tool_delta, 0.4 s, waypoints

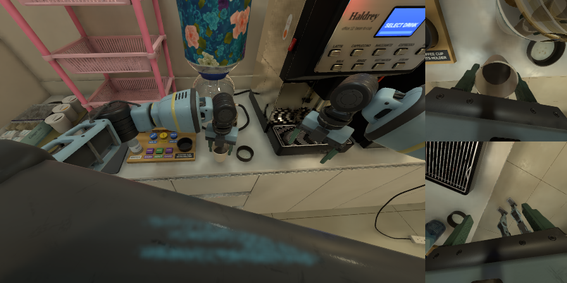R 320 379 296, 0 100 0, 66 0 -75, 100. L 32 462 356, -1 100 1, 97 1 -23, 66. Base. Head 15 49. Camera 541, 0 75 66, 100 0 0

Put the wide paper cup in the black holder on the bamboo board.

R500500500500500500500 L510445457500499499498 B500500500 E501500
